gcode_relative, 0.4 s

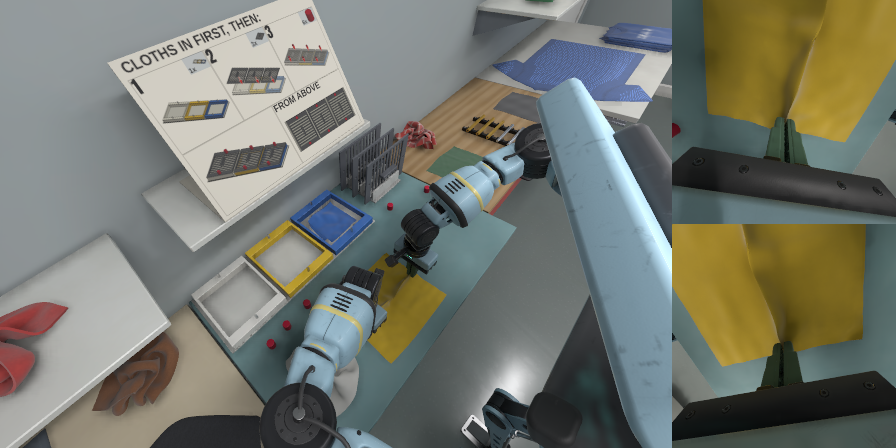R 493 -124 31, -1 -1 -100, 100 -2 -1, 2. L 494 93 33, 0 1 -100, -100 0 0, 3. Base. Camera 279 320 821, 50 -42 -76, -72 -69 -9

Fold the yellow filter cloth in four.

T1 G91 G1 X-3.3 Y0.0 Z50.2 A0.4 B-0.1 C0.3 S1.2
T2 G91 G1 X-2.5 Y0.3 Z50.0 A-0.2 B0.4 C-0.5 S4.4
